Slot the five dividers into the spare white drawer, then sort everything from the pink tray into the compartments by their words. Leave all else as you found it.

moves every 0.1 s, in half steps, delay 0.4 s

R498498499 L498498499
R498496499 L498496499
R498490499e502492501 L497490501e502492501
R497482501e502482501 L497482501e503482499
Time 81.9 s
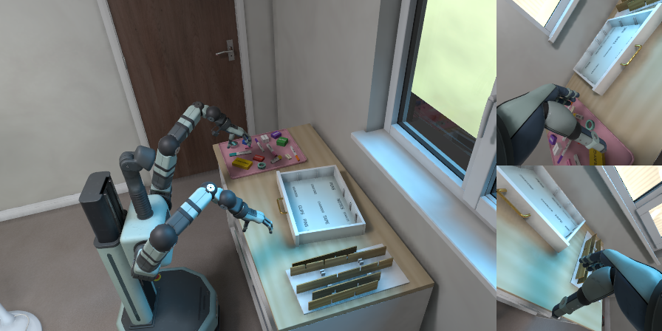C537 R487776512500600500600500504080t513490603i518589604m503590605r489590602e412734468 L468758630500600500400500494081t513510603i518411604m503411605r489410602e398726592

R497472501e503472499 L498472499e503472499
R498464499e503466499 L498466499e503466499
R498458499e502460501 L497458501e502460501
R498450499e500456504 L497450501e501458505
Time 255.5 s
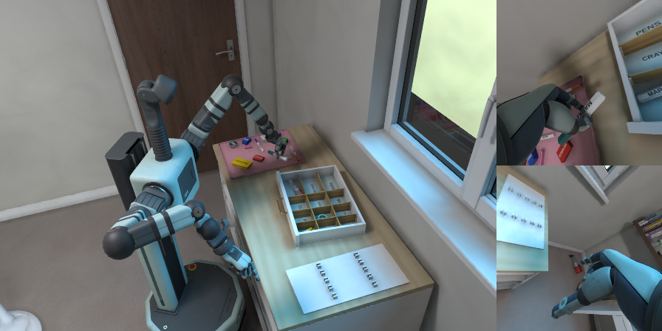C537 R477756445500600500587500451061t513489603i512590604m505537562r492534555e397696430 L518788641486598485425480437006t513474604i513449606m506463554r492465549e471676618

L515500409495534504500
L516506411493534503500
L514514422493530503500
L508524451496520502500
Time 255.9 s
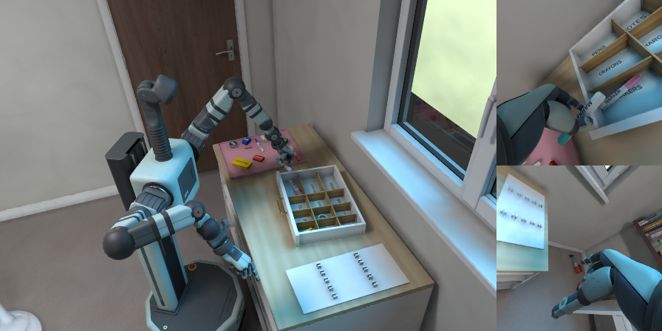C537 R477756445500600500587500451061t513489603i512590604m505537562r492534555e396696430 L523788621478597487412475461006t513474604i513449606m506463554r492465549e473676611

L502528480499508502500
L498518496
hold
L499500502
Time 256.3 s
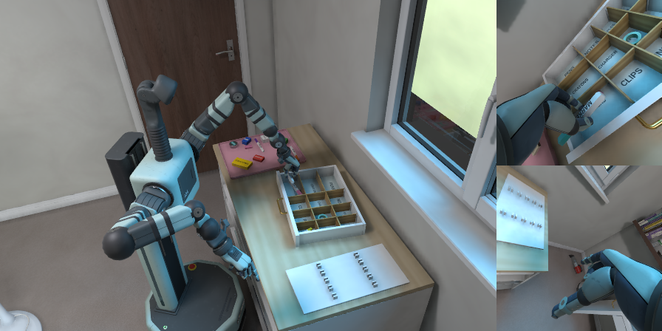C537 R477756445500600500587500451061t513489603i512590604m505537562r492534555e396696430 L526791603473596489406471484006t513474604i513449606m506463554r492465549e477679605

hold
hold
hold
L500510500
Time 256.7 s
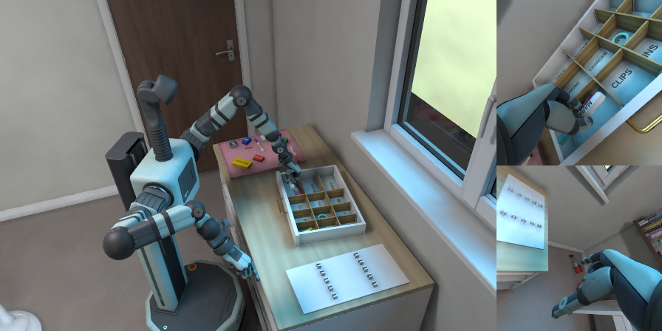C537 R477756445500600500587500451061t513489603i512590604m505537562r492534555e396696430 L526794601472595490406470485006t513474604i513449606m506463554r492465549e478681604

L500522500499500502500
L500532500
L498538499
L497540501
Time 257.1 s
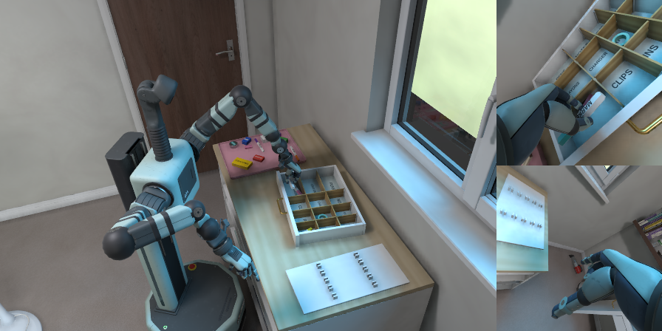C537 R477756445500600500587500451061t513489603i512590604m505537562r492534555e396696430 L526795601472595490406471485006t513474604i513449606m506463554r492465549e479682604

L499538502
L499534502
L499530502
L497524501
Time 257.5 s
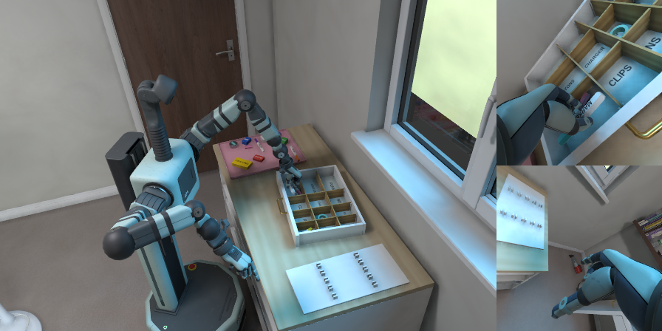C537 R477756445500600500587500451061t513489603i512590604m505537562r492534555e396696430 L527803601471595489406470485006t513474604i513449606m506463554r492465549e483688604

L497518501t501494499i501507498
L498510499t500498500i500502500
Lt500501500i500499500
L499500502
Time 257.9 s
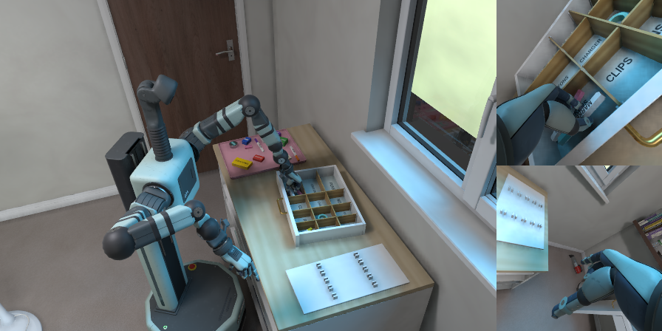C537 R477756445500600500587500451061t513489603i512590604m505537562r492534555e396696430 L527810601471595489406470486006t513474604i513449606m506463554r492465549e486693604

Li500499500
Lt500501500i500499500
L499498502t500503500i500497500
Lt500504499i499496499
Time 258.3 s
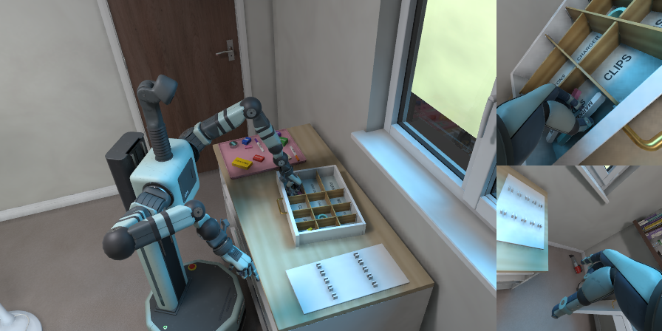C537 R477756445500600500587500451061t513489603i512590604m505537562r492534555e396696430 L527812601471595489406470486009t513476605i513447606m506463554r492465549e487694604

Lt500503500m500500501r500500501
Lt500501500m500501504r500501503
L499494502t500499500i500499500r500501505
L499482502r500501505
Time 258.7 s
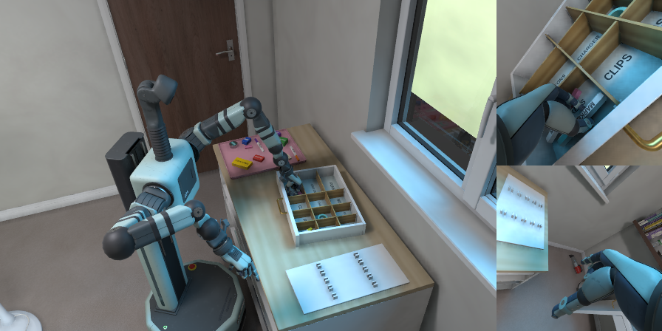C537 R477756445500600500587500451061t513489603i512590604m505537562r492534555e396696430 L527812601471595489406470486012t513478605i513445606m506463554r492465549e487694604

L497466501i500501500m500500502
L497446501r500500502
L498428503t500502500i500498500m499500502
L496412514501498498500t500506500i500494500r500500501
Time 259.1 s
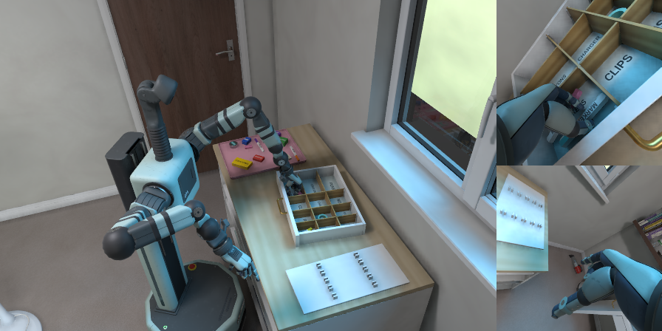C537 R477756445500600500587500451061t513489603i512590604m505537562r492534555e396696430 L527810601471595489406470485013t513479604i512442606m506464558r492466553e486693604

L495416536t500509500i500491500m500500502
L491448569502498497500t500511500i500489500m500500502
L488482595503498495500t500509500i500491500
L489498605501498494500m500499502
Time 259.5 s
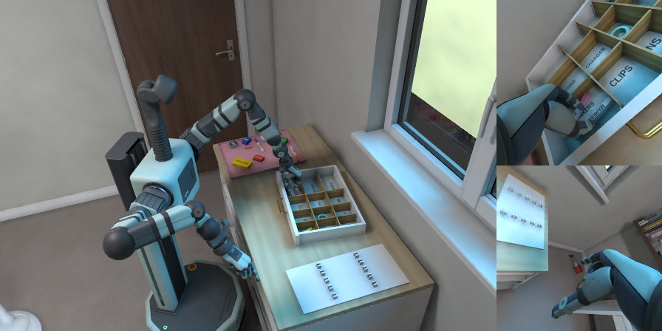C537 R477756445500600500587500451061t513489603i512590604m505537562r492534555e396696430 L527795602472595489406471485015t513480604i512441606m505464559r492466555e479682605

L489500605501496494500t500503500
L487498604503496495500
L486498606504496493500
L486498606504496493500
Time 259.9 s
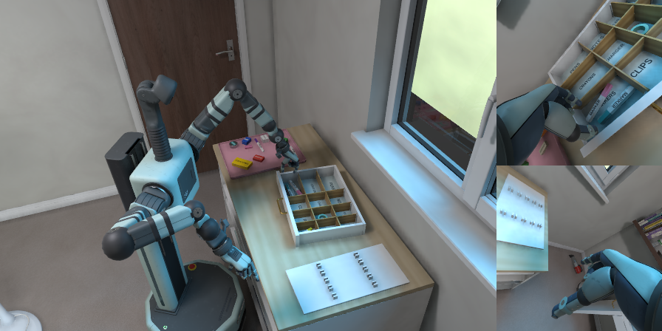C537 R477756445500600500587500451061t513489603i512590604m505537562r492534555e396696430 L525788620475596490405474483032t512491604i512429606m505464561r492466555e473677616

L484498605502498492500
L482498604502498492500
L479500602504496493500
L476500602504496493500
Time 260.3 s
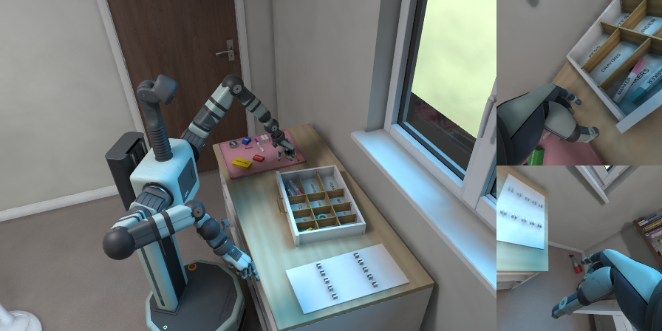C537 R477756445500600500587500451061t513489603i512590604m505537562r492534555e396696430 L522788644480598492404479479034t512492604i512429606m505463562r492466555e469679628

L474498601504496493500
L472498602503496495500
L468498600504496493500
L467498599504496493500
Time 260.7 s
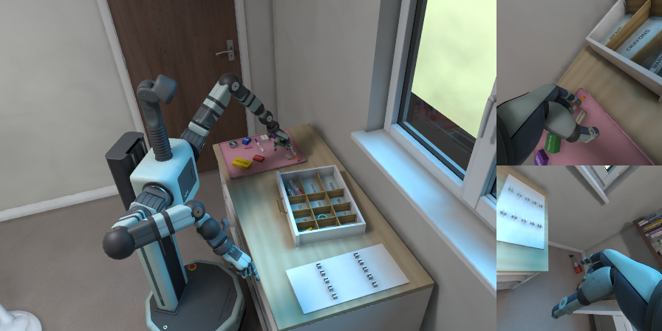C537 R477756445500600500587500451061t513489603i512590604m505537562r492534555e396696430 L518788666486599493404485477034t512492604i512429606m505463562r492466555e464683640

L465498598502496492500e482534538
L463498597502496492500e491540534
L461498596504496493500e486542536
L460498595504496493500e482548538
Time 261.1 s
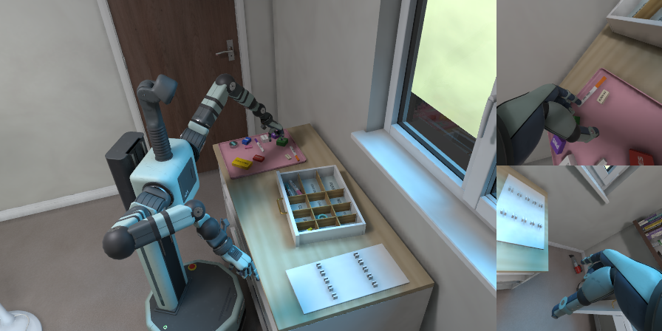C537 R477756445500600500587500451061t513489603i512590604m505537562r492534555e397696430 L511788689490599495404489474034t512492604i512429606m505463562r492466555e458689651

L461500593505496491500e476554539
L464508588504496493500e475566541
L469518572503496495500e475570538
L480526542502498497500
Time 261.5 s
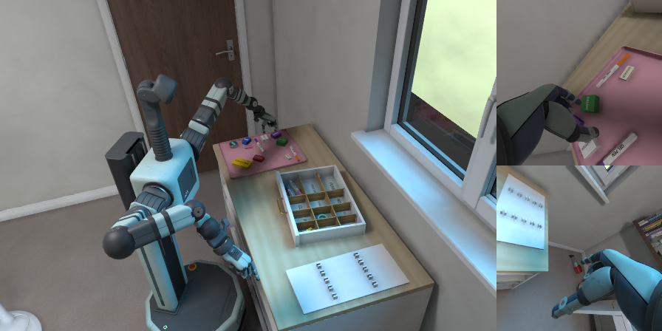C537 R477756445500600500587500451061t513489603i512590604m505537562r492534555e397696430 L504788711496600497404495471034t512492604i512429606m505463562r492466555e455698659

L494524515
L499512502
hold
hold
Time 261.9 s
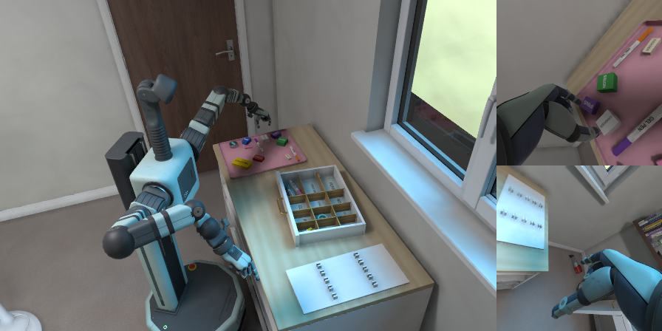C537 R477756445500600500587500451061t513489603i512590604m505537562r492534555e397696430 L497793726500600499405499469034t512492604i512429606m505463562r492466555e449712667

hold
hold
hold
hold
